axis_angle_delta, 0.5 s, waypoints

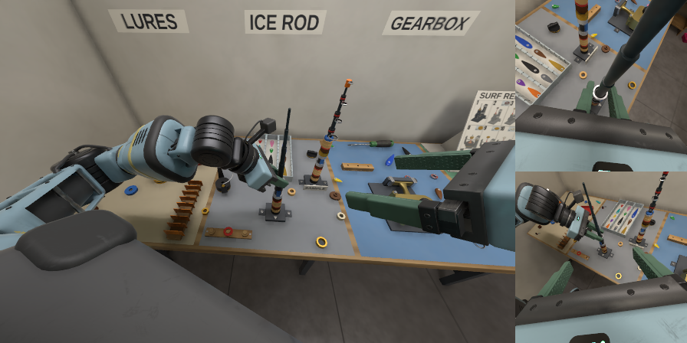R 414 -51 332, 38 68 -63, 87 -49 0, 110. L 497 113 171, 49 -49 -72, -72 -70 -1, 26. Base. Head 26 46. Camera 202 35 505, 63 30 -72, 44 -90 0

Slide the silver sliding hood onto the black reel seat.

right position: 0.0 0.1 0.1
left position: 0.0 0.0 -2.2; rotation: 0.50 0.86 0.03 1.2; gripper: 2.3
base: 0.0 0.0 0.0
head: 0.2 -0.4
